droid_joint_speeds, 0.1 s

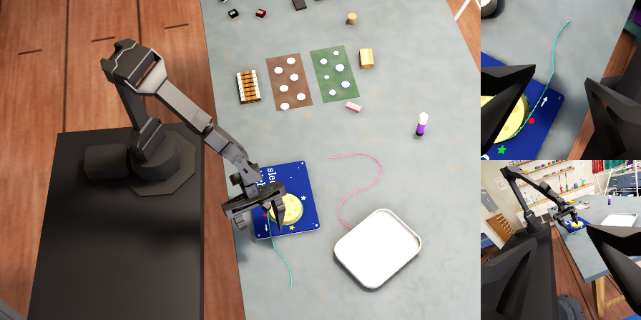R joints 32 -14 143 113 58 48, 269 -154 1061, 12 99 -8, 99 -12 -3, 66. L joints 31 0 132 53 28 100, 344 210 897, 21 -56 -80, -93 -37 2, 66. Camera 404 -416 2197, -7 54 -84, 99 -3 -11

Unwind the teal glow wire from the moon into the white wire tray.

[0.00, 0.00, 0.00, 0.00, 0.00, 0.00, 0.00, 0.00, 0.01, 0.00, 0.04, 0.00, -0.05, 0.00]
